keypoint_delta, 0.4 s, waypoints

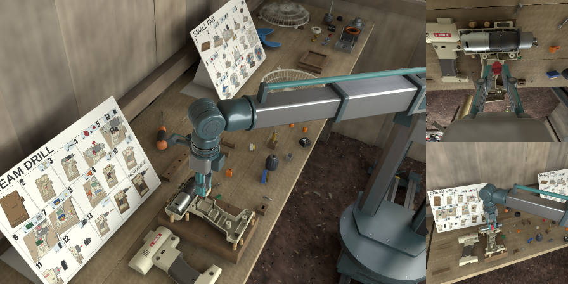R 15 793 700, 1 100 0, 46 -1 89, 19. Base. Camera 920, 3 67 74, 100 -5 0

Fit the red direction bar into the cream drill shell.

R488505498506499517489499484 B500500500
